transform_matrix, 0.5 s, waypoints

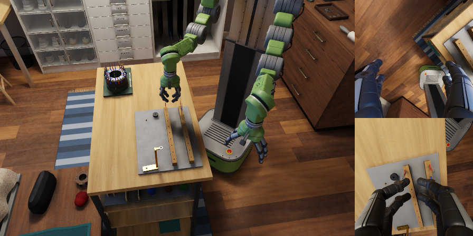R 528 -115 964, 0 -1 -100, -54 84 -1, 14, tips 18 -15 146, 18 15 146, -18 15 146, -18 -14 146. L 654 346 1038, 0 0 -100, 0 -100 0, 126, tips 18 74 147, 18 -74 147, -18 -74 147, -18 74 147. Base. Camera 1329 492 1908, -55 -39 -74, -58 82 0
right matrix: -0.838 -0.545 0.001 0.528 -0.545 0.838 -0.008 -0.115 0.003 -0.008 -1.000 0.964; gripper: 0.014; thumb: 0.018 -0.015 0.146; index: 0.018 0.015 0.146; middle: -0.018 0.015 0.146; ring: -0.018 -0.014 0.146
left matrix: 1.000 0.000 0.000 0.654 0.000 -1.000 0.000 0.346 0.000 0.000 -1.000 1.038; gripper: 0.126; thumb: 0.018 0.074 0.147; index: 0.018 -0.074 0.147; middle: -0.018 -0.074 0.147; ring: -0.018 0.074 0.147
base: 0.000 0.000 0.000

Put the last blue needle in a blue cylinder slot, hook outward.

right matrix: -0.722 -0.692 0.002 0.518 -0.692 0.722 0.004 -0.046 -0.004 0.001 -1.000 0.956; thumb: 0.018 -0.014 0.146; index: 0.018 0.014 0.147; ring: -0.018 -0.015 0.146
left matrix: 1.000 0.000 0.001 0.654 0.000 -1.000 0.001 0.346 0.001 -0.001 -1.000 1.038
